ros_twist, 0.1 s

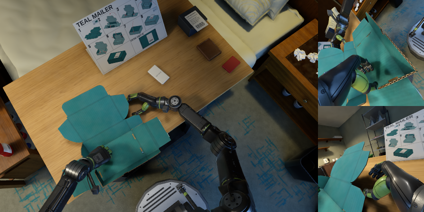R 615 -152 35, 12 89 -44, 93 6 36, 44, tips 15 17 125, 21 77 125, 3 76 126, -12 77 122, -27 79 109. L 486 96 22, 17 20 -96, -3 98 20, 37, tips 15 -20 124, 21 -70 124, 4 -74 125, -13 -75 122, -28 -77 109. Base. Camera 264 -67 1125, 25 -18 -95, -58 -81 1

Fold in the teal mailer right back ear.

right_twist: {linear: {x: -0.056, y: -0.009, z: 0.006}, angular: {x: 0.00, y: 0.00, z: 0.00}}
right_gripper: {position: 0.045}
right_thumb: {thumb_x: 0.000, thumb_y: 0.000, thumb_z: 0.000}
right_index: {index_x: 0.000, index_y: 0.000, index_z: 0.000}
right_middle: {middle_x: 0.000, middle_y: 0.000, middle_z: 0.000}
right_ring: {ring_x: 0.000, ring_y: 0.000, ring_z: 0.000}
right_little: {little_x: 0.000, little_y: 0.000, little_z: 0.000}
left_twist: {linear: {x: 0.001, y: 0.002, z: -0.009}, angular: {x: 0.00, y: 0.00, z: 0.00}}
left_gripper: {position: 0.042}
left_thumb: {thumb_x: 0.000, thumb_y: 0.000, thumb_z: 0.000}
left_index: {index_x: 0.001, index_y: -0.012, index_z: 0.000}
left_middle: {middle_x: 0.000, middle_y: 0.000, middle_z: 0.000}
left_ring: {ring_x: 0.000, ring_y: 0.000, ring_z: 0.000}
left_little: {little_x: 0.000, little_y: 0.000, little_z: 0.000}
cmd_vel: {linear: {x: 0.000, y: 0.000}, angular: {z: 0.00}}
